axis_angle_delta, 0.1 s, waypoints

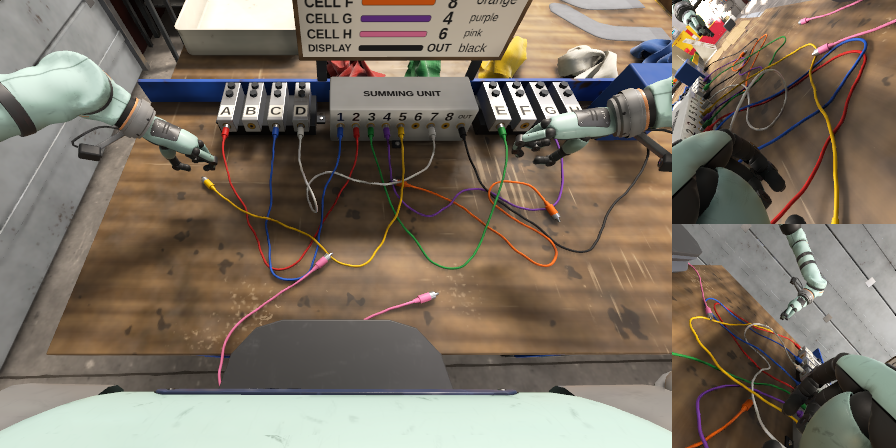R 431 -320 143, 4 29 -96, 14 94 30, 14, tips 14 21 91, 14 58 92, 5 36 62. L 462 271 73, 0 0 -100, 0 100 0, 13, tips 14 -21 90, 14 -58 92, 6 -37 62. Base. Head 0 57. Camera 111 0 527, 45 0 -89, 0 -100 0

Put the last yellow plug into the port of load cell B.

right position: 0.0 0.0 0.0; rotation: -0.97 0.06 0.23 0.4; gripper: 1.4; thumb: 0.0 0.0 0.0; index: 0.0 0.0 0.0; middle: 0.0 0.0 -0.1
left position: 0.1 0.3 0.0; rotation: 0.00 0.01 1.00 4.7; gripper: 1.4; thumb: 0.0 0.0 0.0; index: 0.0 0.0 0.0; middle: 0.0 0.0 0.0
base: 0.0 0.0 0.0
head: 0.2 -0.2
